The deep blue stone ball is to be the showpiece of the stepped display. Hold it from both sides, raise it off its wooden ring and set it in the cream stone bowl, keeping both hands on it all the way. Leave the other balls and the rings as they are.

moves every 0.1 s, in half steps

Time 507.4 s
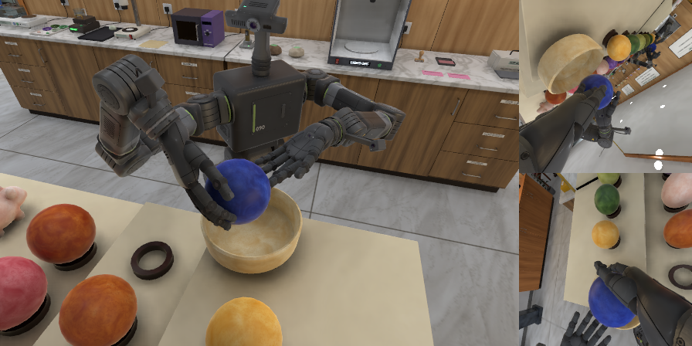C540 R495586346589539523488569429027t568588587i531622614m506637616r477634607l452611595e423609395 L517577365445428459551431552037t554398577i528358599m504333581r482353595l460378585e601621457

R554508522 L490496503493504504500
R545506523501498490500 L483494503492506507500
R537498525 L477490504490506510500
R533492525501498490500 L473488506487506514500
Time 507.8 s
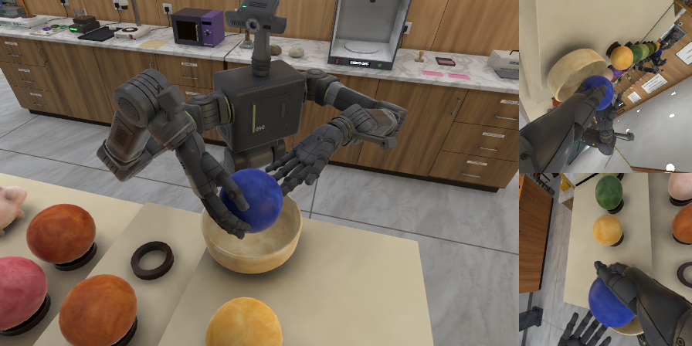C540 R500591346590539521487569429027t568588587i531622614m505638616r477634607l452611595e423612394 L520580363439435455545425548038t554398577i529356597m505333581r482352594l460378585e602620458

R530486524 L473484509486506515500
hold
hold
hold
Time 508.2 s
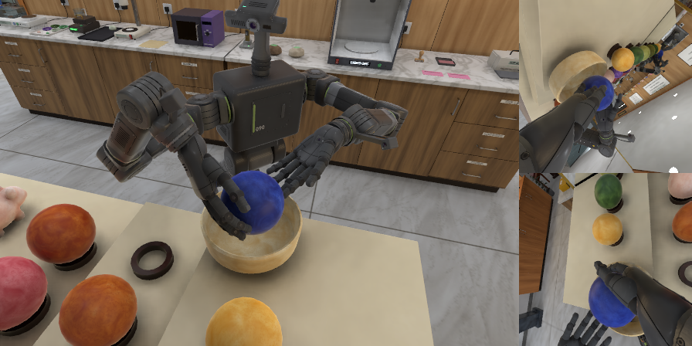C540 R501592346590539521487569429027t568588587i531622614m505638616r477634607l452611594e423612395 L520581363438436455544424548038t554398577i529356597m504334581r482352594l460378585e602620458

R525482525 L470480508487506517500
R525486525 L469482506489508513500
R526494526502498492500 L464486502492508509500
R526500526 L460488498496510505500
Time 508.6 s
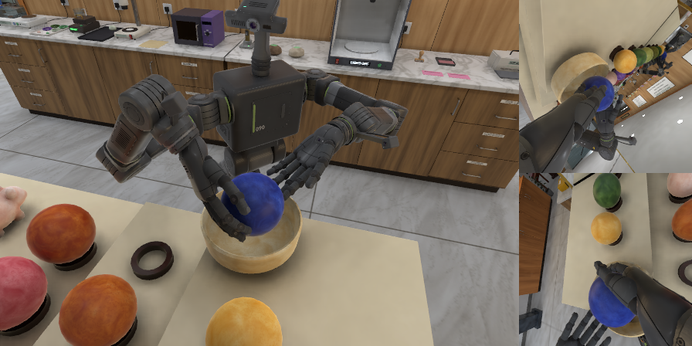C540 R501594346590539520485569429027t568588587i531622614m505638616r477634607l452611594e422613395 L519582362435441453541420544038t554398577i529355596m504334582r482352593l460378585e602618458

R525504527501500490500 L454490496497510499500
R525504527 L449492495498510497500
R525502525501498490500 L445494492500510496500
R525502525501498490500 L444496490502508496500
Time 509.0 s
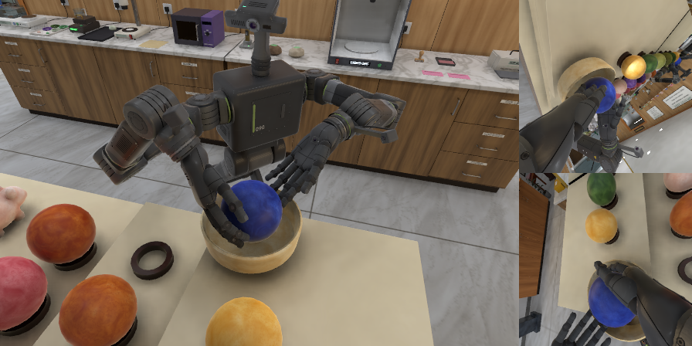C540 R500599347590539517484569430027t568588587i531622614m505638616r477635607l452611594e419616396 L515584359425457450528411535039t554398577i530353593m504334583r482351593l460378585e597612456

R528502525501500490500 L442498487502508496500
R528502525501500490500 L440498488502506496500
R527498524 L438500487502506496500e439480473
R527496524500498491500 L438498487501504497500e440478479
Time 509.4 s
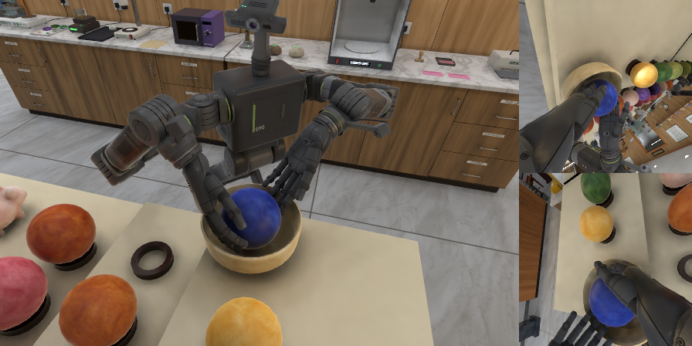C540 R500603347591539515481569430028t568588587i531622614m505638616r477635606l451612594e416618397 L509589356419477445512403523040t554398577i530351589m504334583r481349590l460378585e590602453

R530492524 L444496490498504504500e446488478
R529490523500498488500 L453494494494504510500e460502482
R529488523502498487500 L464492497491506517500e476514486
R528488521503496489500 L469494502e488524486
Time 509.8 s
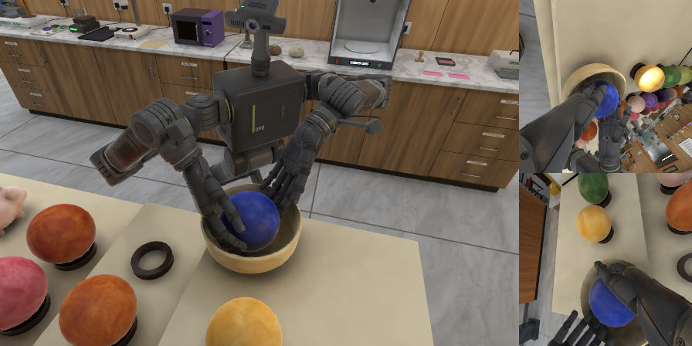C540 R500605347591540513480569430027t568588587i532621614m505638616r477636606l452613593e415619398 L507590355418486444504402518041t554398577i531350587m504335584r481349589l460378585e584595453

R524494518507496492500 L477502504489506520500e497528486
R520498514507498492500 L480506505490506519500e501528490
R516498512505500493500 L483504503493504516500e501522493
R512498509503502494500 L486498499495504512500e492516491
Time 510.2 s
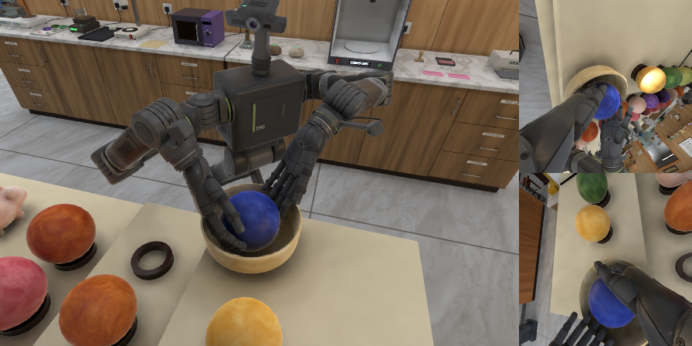C540 R499606347590541513479569431025t568588587i532620615m507636618r479634608l453611595e415619398 L508592355418486444504402518038t554398577i531353592m505338589r482352594l460378585e585593454

R507498508502502496500 L489496497497502506500e489508493
R504496507502504496500 L495494498499502503500
R504496507m498494503r501489507 Li496503504m501508511r502502503
Rm498497502r501491506l503493504 Li496502503m502507510
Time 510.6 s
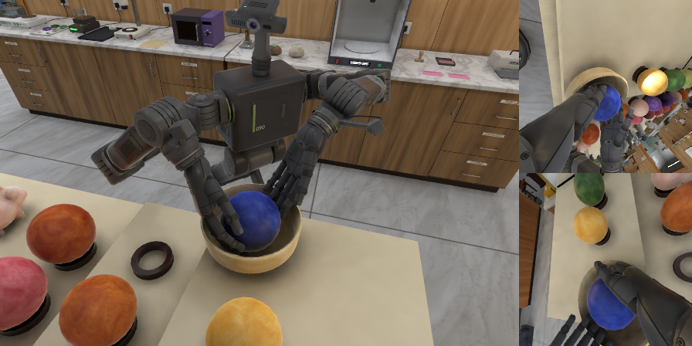C540 R499606346590543511475568431023t568588587i531619615m507633620r479631610l454609597e416618398 L508592355418490444501401516036t554398577i530354594m504339592r481353596l460378585e583592454

Rm498498501r501492505
Lr502501501
hold
Rm499497502
R505492509502498495500 L490490506i495502503
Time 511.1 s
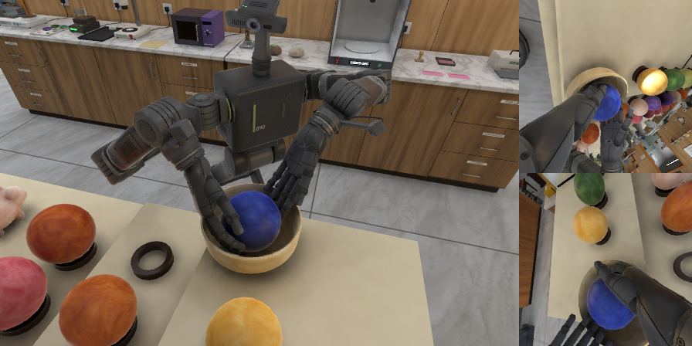C540 R499606346590543511476568431024t568588587i531619615m507633619r479631610l454608597e415618398 L508592355418489444502401516037t554398577i530354594m504339592r482353595l460378585e583592454

R508488507499498498500 L488486511496502505500
R511480503495498503500m499495503r501490506l503493504 L486480520497504502500
R514472501492498509500m499496502r501491506 L483474526496506500500
R513462502489498513500m499496502r501493505 L480468530496506500500i498503504r499501502e493476508
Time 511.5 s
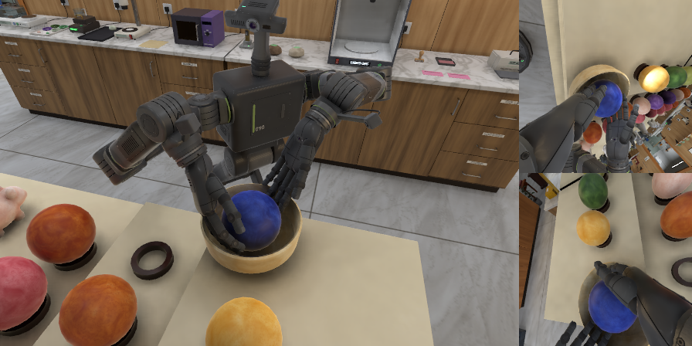C540 R500604345587549510472564428021t568588587i531619616m506629622r479628612l454608597e418617396 L506590358416492446499401516037t554398577i527352592m504339593r483354596l460378585e583590455

R509460504486498520500r501494504 L481464531495506498500i499504506m501506509r499501501e492472509
R496458505485498522500 L481462531495508496500i500505506m501505507e486472508
R480458505484498525500r500494503l502495503 L480462530497508495500i501503504m501502503
R461456508489500520500r501496502l500499501 L495460540500506496500i500501501m499502502
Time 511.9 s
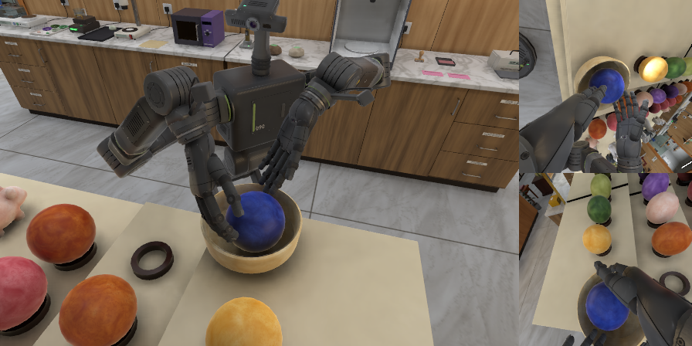C540 R497597345577563506464551422021t568588587i531619616m505627623r480622616l457601601e423610395 L502583364414495450496402518032t554398577i528357597m505345600r482355598l460378585e581583457

R447448521 L515456563499504498500
R441448538498500504500 L538460587
R444454555e459480525 L554474598
R450466563e450482533 L563490600
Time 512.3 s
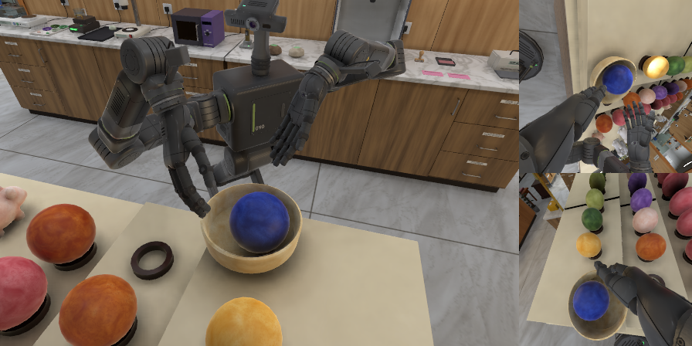C540 R485588353576565504463548421021t568588587i531619616m505627623r481620617l456602601e419605398 L510577381413495450495402518031t554398577i527357598m504346602r482355597l460378585e593578467

R450474563e447486537 L567500598e582494575
R451482560e453494534 L566506591
R452484557 L564508588
R459490549 L556510574
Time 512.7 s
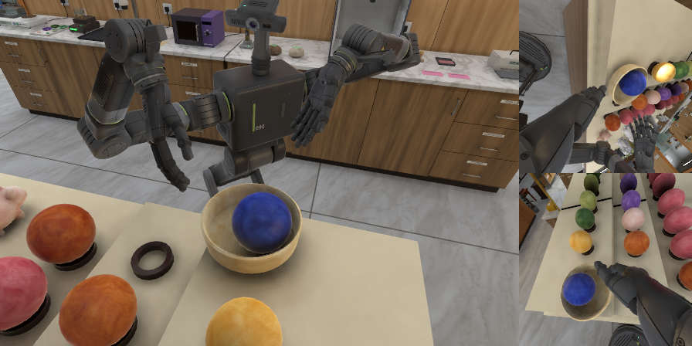C540 R475585364576565504463548421021t568588587i531619616m505627623r481620617l456602601e409604405 L523578399413495450496402518031t554398577i527357598m504346602r482355597l460378585e610578483

R471494535 L542508554
R484498521 L524504530
L510502513
hold
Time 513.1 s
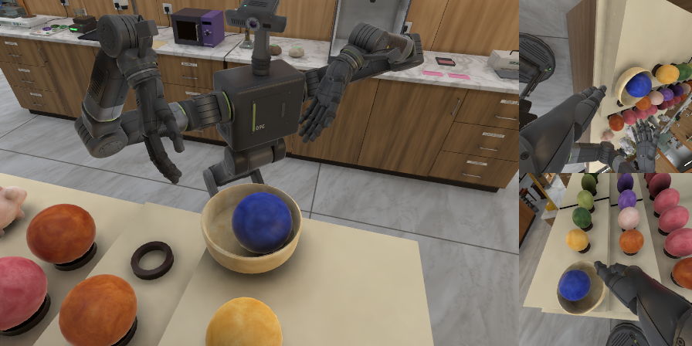C540 R472585368576565504463548421021t568588587i531619616m505627623r481620617l456602601e405605407 L527579405413495451495402518031t554398577i527357598m504346602r482355597l460378585e616580490

hold
hold
hold
hold
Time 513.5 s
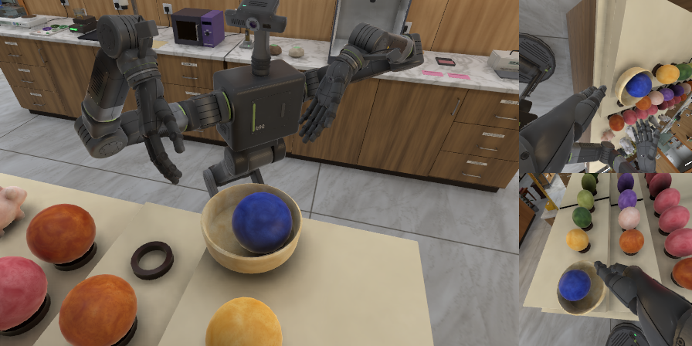C540 R472585368576565505463549421021t568588587i531619616m505627623r481620617l456602601e405605407 L527579405413495451495402518031t554398577i527357598m504346602r482355597l460378585e616580490

R502496503
R502496503 L502496503
hold
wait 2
Ri501510494m500512493r499510494l498509495
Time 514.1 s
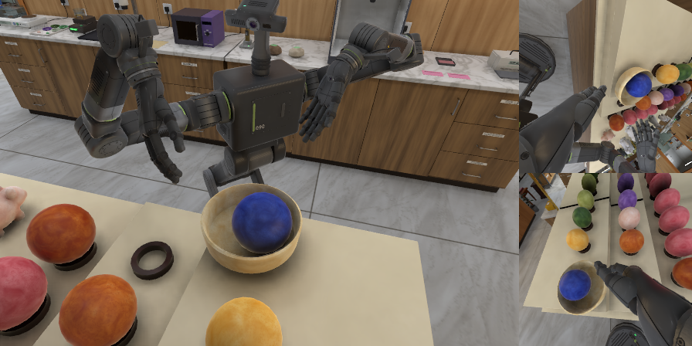C540 R472584368576565505463549421021t568588587i531620615m505628622r481621616l456602601e406605407 L527579405413495451495402518031t554398577i527357598m504346602r482355597l460378585e616580490

Ri502514491m500517489r498515490l497513491
Ri502515489m500518487r498517487l497512491
Ri502514487m500517484r498516486l497512488
Ri502512488m500512487r498513486l498509491
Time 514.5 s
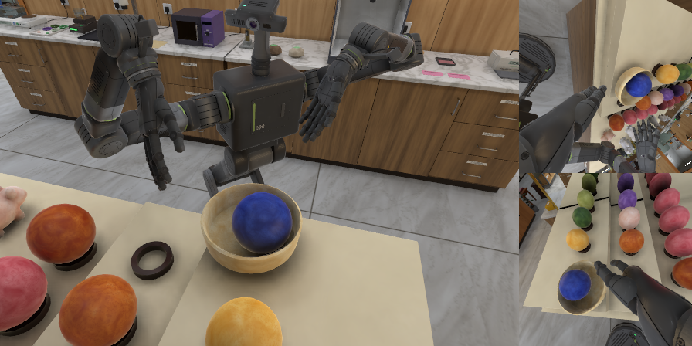C540 R472584368576565505463549421043t568588587i533640600m505652604r478643600l452619588e406605407 L527579405413495451495402518031t554398577i527357598m504346602r482355597l460378585e616580490

Ri501508491m500508490l498507492
Ri501504495
Rr500501499
Ri500501499m500502497
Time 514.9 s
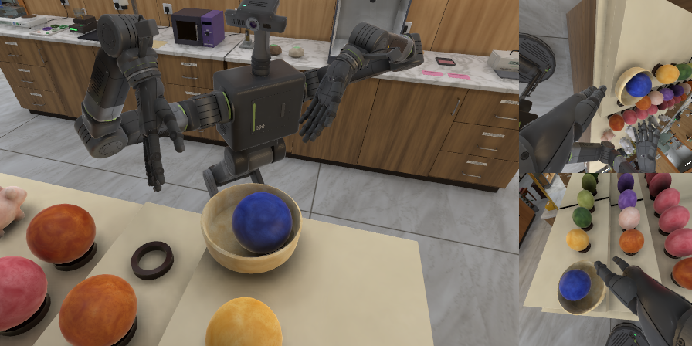C540 R472584368576565505463549421048t568588587i535646593m505655600r477649593l451624582e406605407 L527579405413495451495402518031t554398577i527357598m504346602r482355597l460378585e616580490

hold
hold
hold
hold
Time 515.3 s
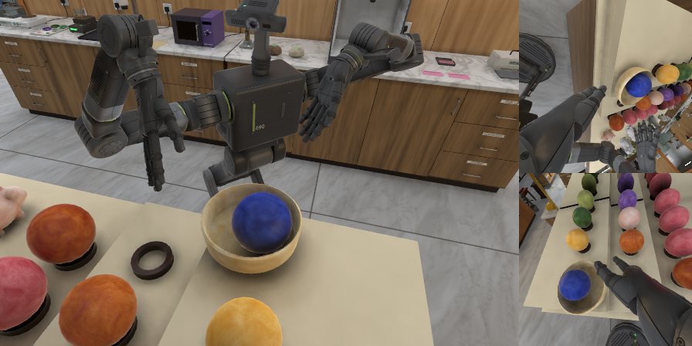C540 R472584368576565505463549421048t568588587i534646593m505655601r477648593l451624582e406605407 L527579405413495451495402518031t554398577i527357598m504346602r482355597l460378585e616580490

hold
hold
hold
hold
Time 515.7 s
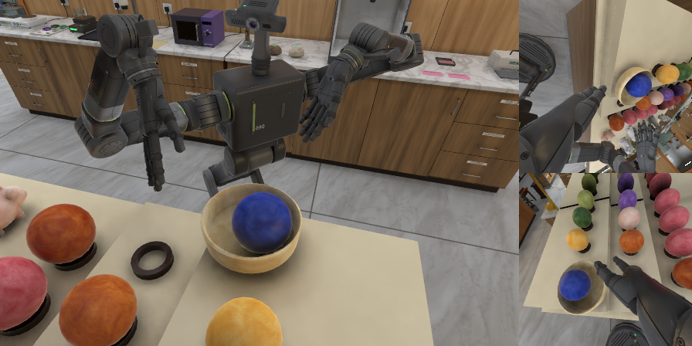C540 R472584368576565505463549421048t568588587i534646593m505655601r477648593l451624582e406605407 L527579405413495451495402518031t554398577i527357598m504346602r482355597l460378585e616580490

done
